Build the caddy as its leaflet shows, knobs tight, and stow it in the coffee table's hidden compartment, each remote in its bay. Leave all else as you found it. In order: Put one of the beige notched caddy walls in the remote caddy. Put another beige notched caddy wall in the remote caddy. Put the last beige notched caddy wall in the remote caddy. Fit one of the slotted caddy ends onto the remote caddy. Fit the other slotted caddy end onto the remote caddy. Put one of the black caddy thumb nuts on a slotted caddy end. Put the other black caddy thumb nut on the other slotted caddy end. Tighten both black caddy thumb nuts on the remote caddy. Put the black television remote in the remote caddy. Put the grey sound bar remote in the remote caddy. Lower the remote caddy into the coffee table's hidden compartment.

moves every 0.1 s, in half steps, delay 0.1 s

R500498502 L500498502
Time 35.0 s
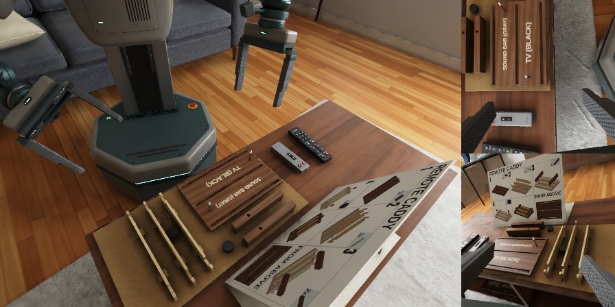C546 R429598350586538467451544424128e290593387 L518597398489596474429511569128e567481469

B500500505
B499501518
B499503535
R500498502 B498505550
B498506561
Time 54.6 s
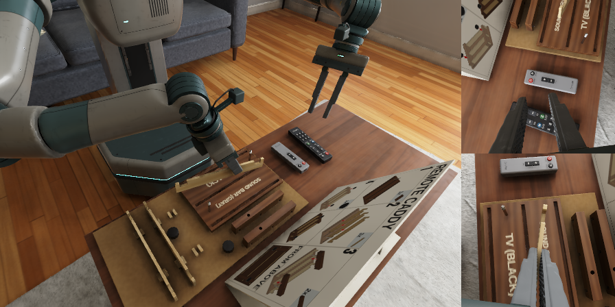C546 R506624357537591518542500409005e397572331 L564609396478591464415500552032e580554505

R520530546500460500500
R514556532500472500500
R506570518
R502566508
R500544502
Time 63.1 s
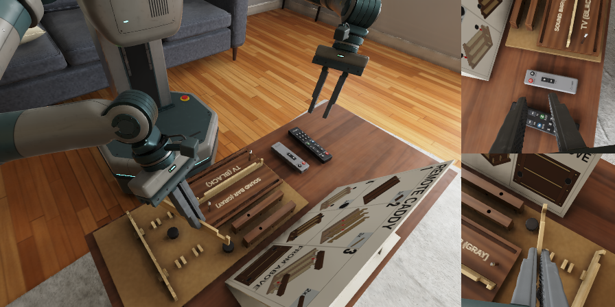C546 R485624318536591480453500412005e376572330 L563609396478591464415500552032e580554505

R557498549502450500500
R557498551502450500500
R557498551500450500500
R555498551500450500500
R555496549500448500500
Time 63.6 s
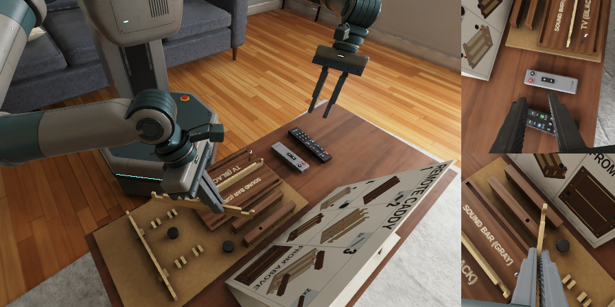C546 R496624328540591494485500401005e384571329 L564609396478591464415500552032e580554505

R555498549500448500500
R555496549500450500500
R553498551500450500500
R553498549500450500500
R553498551500450500500
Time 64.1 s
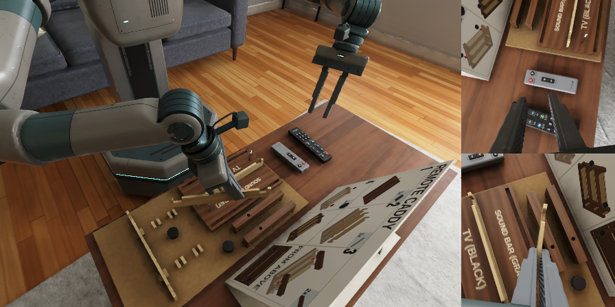C546 R507624337540591508520500402005e396570330 L564609396478591464415500552032e580554505

R553498551500450500500
R551496549500450500500
R549502547500452500500
R538528538500460500500
R526556528500472500500
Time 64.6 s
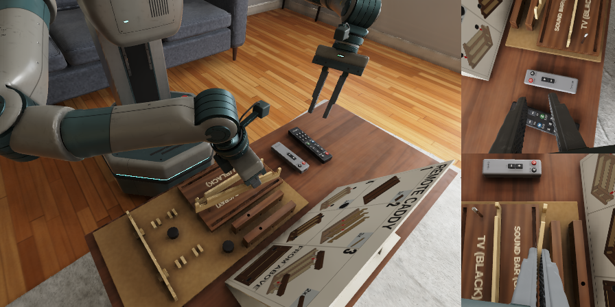C546 R519625347534592522554500416005e412569334 L564609396478591464415500552032e580554505

R514570516
R506566506
R500544502
hold
hold
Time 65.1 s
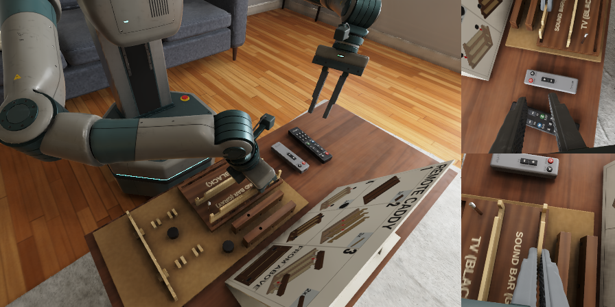C546 R521635350531592525561501421005e415574337 L564609396478591464415500552032e580554505

hold
hold
R498502500500498500500
R498506498
R498508500
R500508500
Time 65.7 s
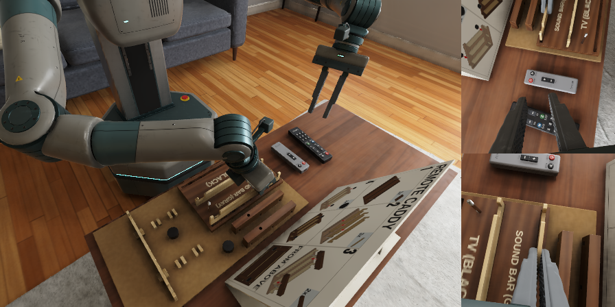C546 R521637350531592525562500421005e415575337 L564609396478591464415500552032e580554505

R500508500
R500506502
R502504504
R504502504
R504502504500500498500
